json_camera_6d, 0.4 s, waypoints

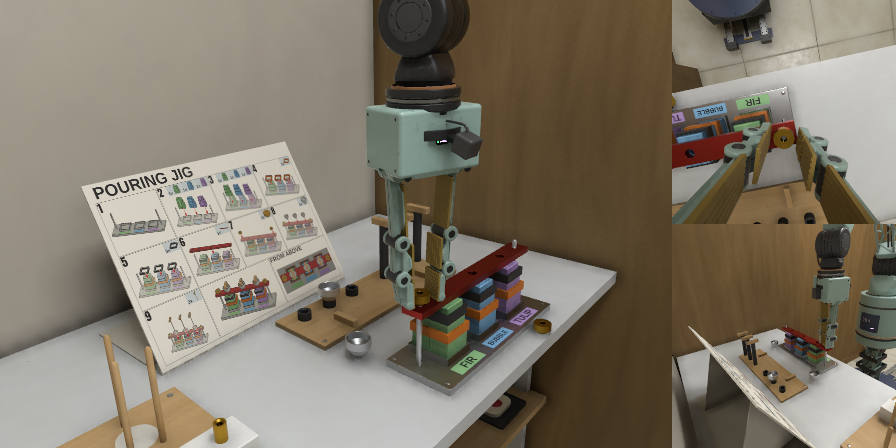R 114 83 724, 4 95 32, -89 18 -41, 36. Camera 456, -3 -95 -32
{"arm": {"position": [0.114, 0.083, 0.724], "rotation": [0.446, 0.276, -0.852, -0.894, 0.175, -0.411], "gripper": 0.036}}

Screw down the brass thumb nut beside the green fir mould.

{"arm": {"position": [0.115, 0.083, 0.724], "rotation": [0.715, 0.203, -0.669, -0.699, 0.256, -0.668], "gripper": 0.014}}
